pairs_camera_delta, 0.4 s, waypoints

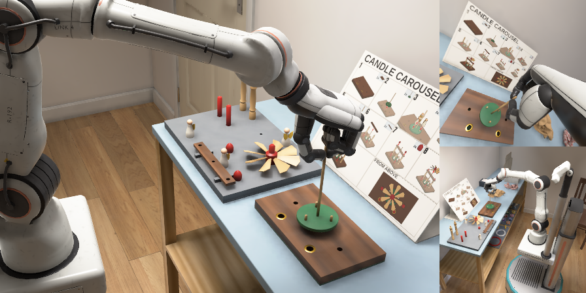R 215 27 1082, 8 83 54, 97 -20 16, 0, tips 24 54 154, 27 76 157, 10 63 89, -15 61 80, -31 59 73. Base. Camera 1609, 0 -85 -53

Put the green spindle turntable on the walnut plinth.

position x=+0 y=+4 z=+2 grip=+1 thumb thumb_x=+2 thumb_y=+8 thumb_z=-3 index index_x=+1 index_y=-8 index_z=-5 middle middle_x=+0 middle_y=+0 middle_z=+0 ring ring_x=+0 ring_y=+0 ring_z=+0 little little_x=+1 little_y=+0 little_z=+0 | base forward=+0 left=+0 turn_left=+0.0
